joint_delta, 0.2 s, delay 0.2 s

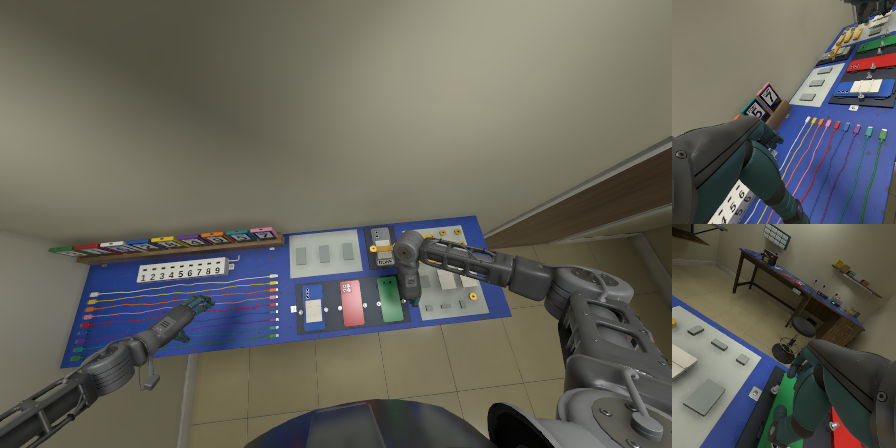R joints 33 51 -80 100 76 -89 -128, 252 -270 86, -1 -7 -100, -100 3 1, 27, tips 16 18 107, 17 76 107, 6 44 74, -10 40 66. L joints 64 101 -125 118 -7 1 61, 252 414 155, 0 0 -100, -82 57 0, 96, tips 15 12 123, 21 -106 124, 4 -106 125, -13 -107 122. Torso joints 627. Base. Head -9 69. Camera 215 -8 907, 36 -5 -93, -15 -99 0

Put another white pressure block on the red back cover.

R486610526466535534343500t500499500i500499500m500500500r500500499 L500500499500500499500500 B500500500 E499500
